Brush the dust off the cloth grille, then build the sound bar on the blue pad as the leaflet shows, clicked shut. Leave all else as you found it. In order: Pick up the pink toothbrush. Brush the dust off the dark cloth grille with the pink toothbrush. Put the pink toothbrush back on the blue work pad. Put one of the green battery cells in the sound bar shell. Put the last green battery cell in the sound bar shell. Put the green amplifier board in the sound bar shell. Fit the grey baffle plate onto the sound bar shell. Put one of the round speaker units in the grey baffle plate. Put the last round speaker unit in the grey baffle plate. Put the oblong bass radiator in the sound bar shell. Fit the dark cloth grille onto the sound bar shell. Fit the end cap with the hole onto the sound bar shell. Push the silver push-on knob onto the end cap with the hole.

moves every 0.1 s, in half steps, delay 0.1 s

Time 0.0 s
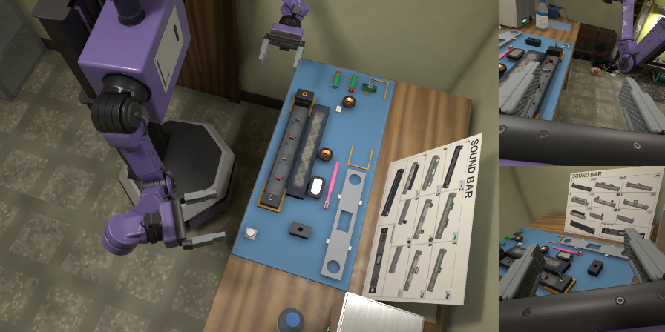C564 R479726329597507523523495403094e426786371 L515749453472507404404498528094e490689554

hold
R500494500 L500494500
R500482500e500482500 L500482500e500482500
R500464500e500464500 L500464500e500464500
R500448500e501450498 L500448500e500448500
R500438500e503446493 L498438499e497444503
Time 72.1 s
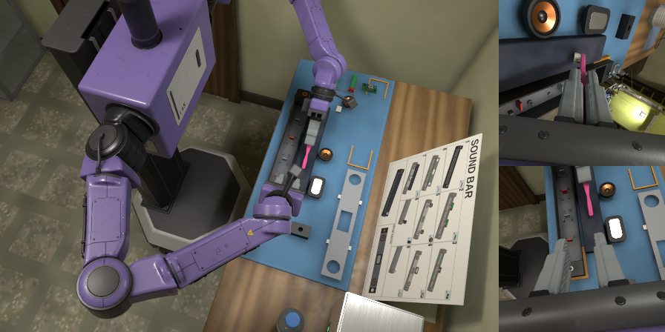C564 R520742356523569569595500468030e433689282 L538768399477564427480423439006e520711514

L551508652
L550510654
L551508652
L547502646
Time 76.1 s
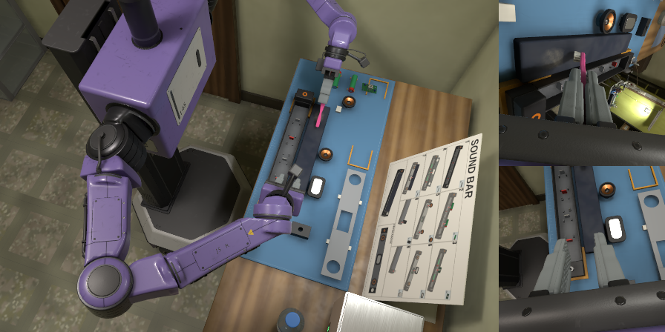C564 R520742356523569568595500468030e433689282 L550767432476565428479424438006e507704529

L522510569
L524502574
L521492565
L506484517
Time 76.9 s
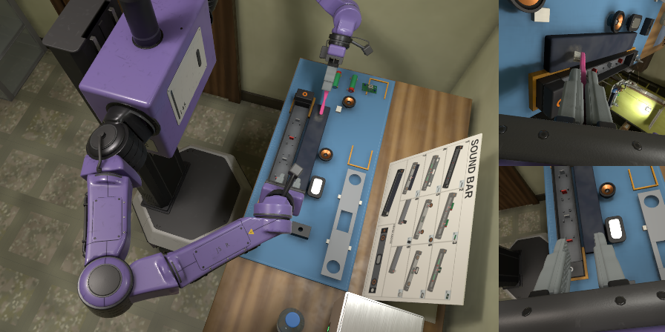C564 R520742356523569568595500469030e433689282 L552765439476566428479425438006e505702531

L492516477
L508522523
L514520546
L518514561
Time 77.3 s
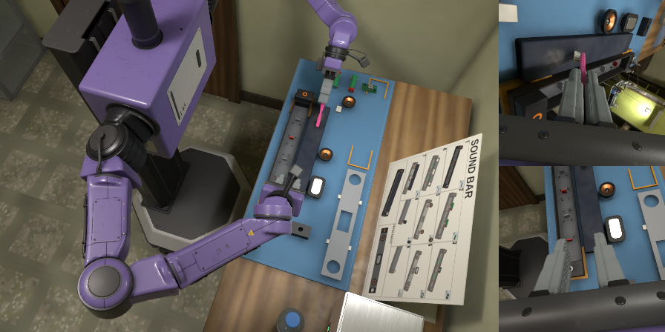C564 R520742356523569568595500469030e433689282 L550767432476566428479425438006e507704529

L523510572
L525500573
L521490560
L503482510
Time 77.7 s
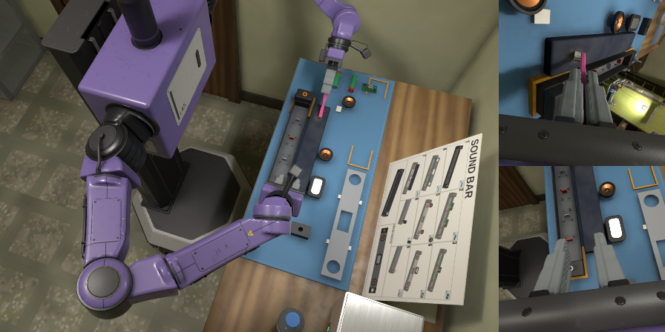C564 R520742356523569568595500468030e433689282 L553768442476563426480422440006e505703531

L482476448e507506494
L468484407
L467496400
L480510438
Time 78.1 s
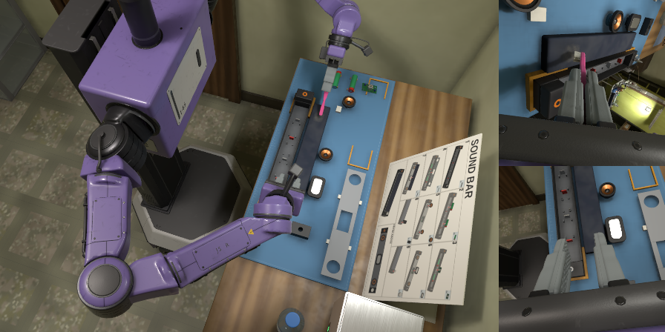C564 R520742356523569568595500469030e433689282 L552765438476566429479425438006e505703530

L497518486
L510522528
L516518552
L519512564
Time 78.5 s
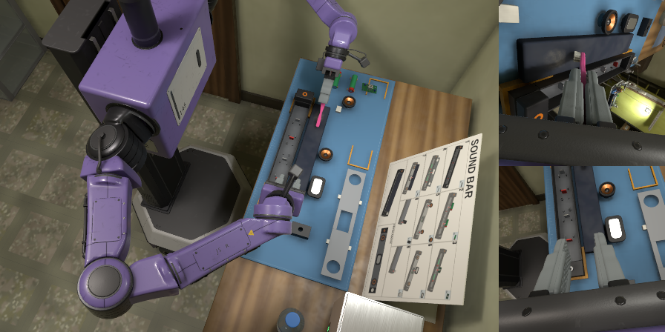C564 R520742356523569568595500469030e433689282 L550767432476566428479424438006e507704529

L523510576
L524510574
L519508564
L513508542
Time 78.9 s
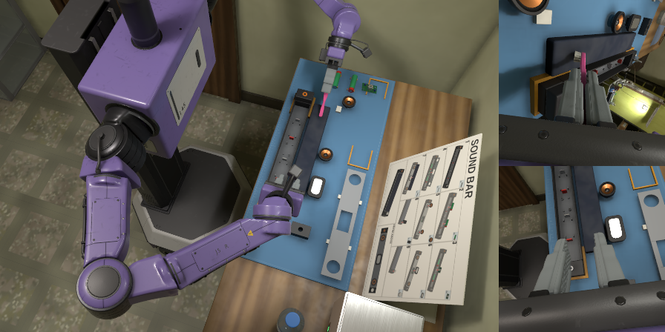C564 R520742356523569569595500468030e433689282 L553768443476562426480422441006e504703531

hold
hold
L503508508
hold
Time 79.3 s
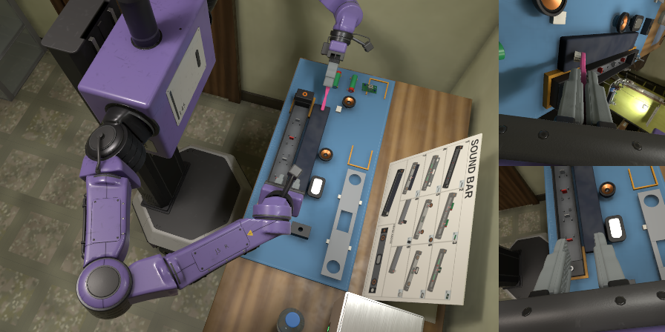C564 R519742356523569569595500468030e433689282 L555768447476563426480422440006e503703532

hold
L501498507
L501486507
L500462500505504493500
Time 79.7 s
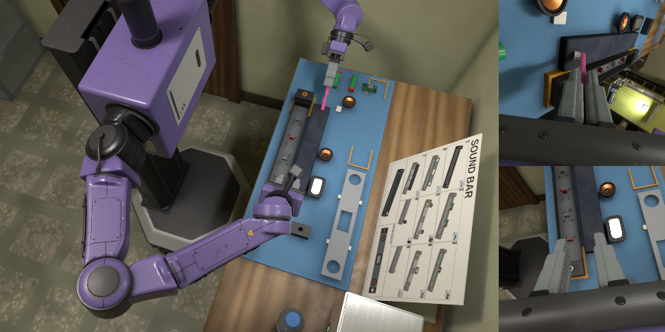C564 R520742356523569568595500468030e433689282 L555768447476563426480423440006e503703532

L496436488494512487500
L484432459484528470500
L475442434473546450500
L465460410463562431500
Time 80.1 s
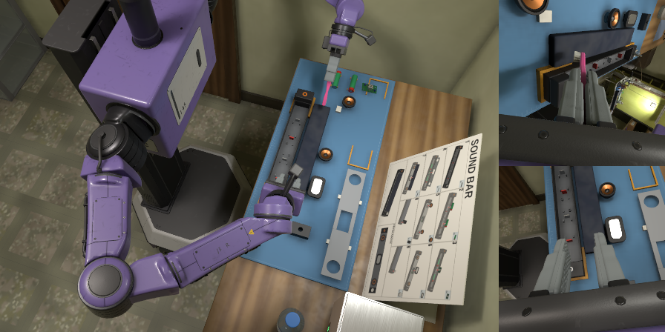C564 R520742356523569568595500469030e433689282 L554759446477565428470424442006e502700533

L461470398458570418500
L458476390454572410500e525522480
L456480390451572407500
L456484390450570404500
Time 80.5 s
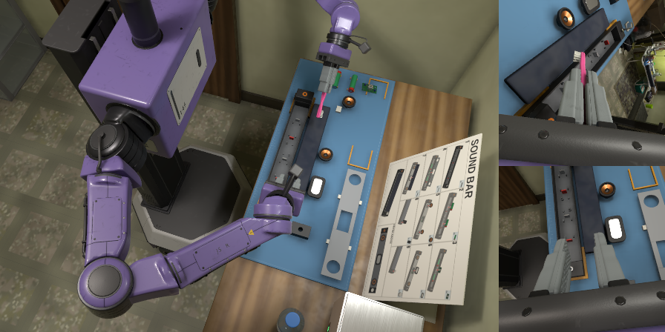C564 R520742356523569568595500469030e433689282 L548753429475558423422440480006e505702531

L456488390450566404500
L457490388451564402500
L457494388450560400500
L457496388449558397500
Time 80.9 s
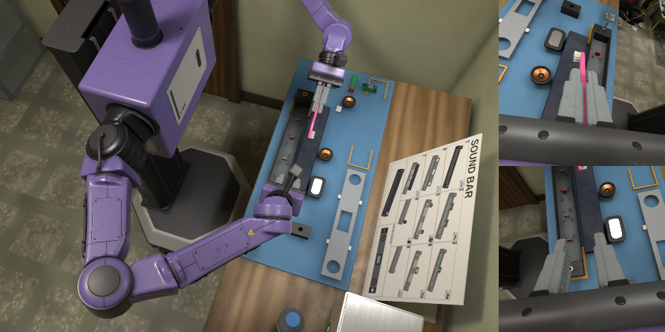C564 R520742356523569568595500469030e433689282 L540751410473550418404494528006e511707525

L456498390449556397500
L456500390447552397500
R500500500500500500504 L458506390448550395500
L459508393447546397500
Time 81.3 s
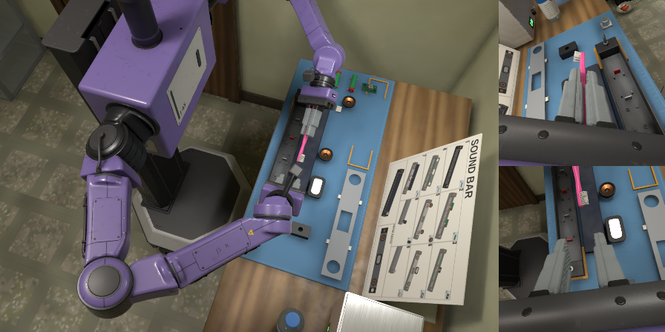C564 R520742356523569568595500468030e433689282 L533751391471541413435558549006e517716516

L460510395450540400500
L467508416458532416500
L475508438469522438500
L486506464483512463500
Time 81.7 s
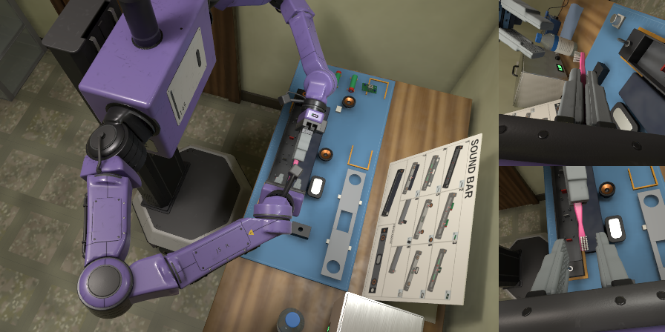C564 R520742356523569568595500468034e433689282 L526752373469531410493593535006e521727503

hold
hold
hold
R500508506500502500496
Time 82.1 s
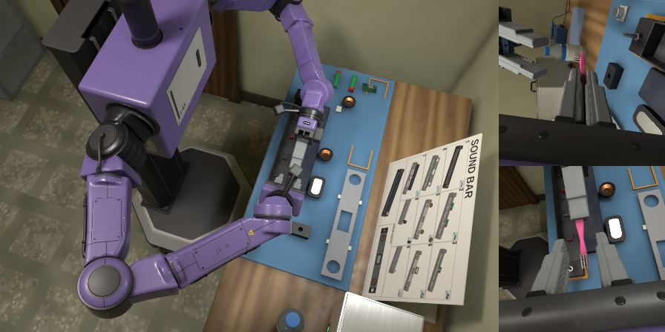C564 R520742356523569568595500469034e433689282 L524753369470529409510596528006e521729500

R501518513
R504534527500504500500
R507544537
R509546541500504500500
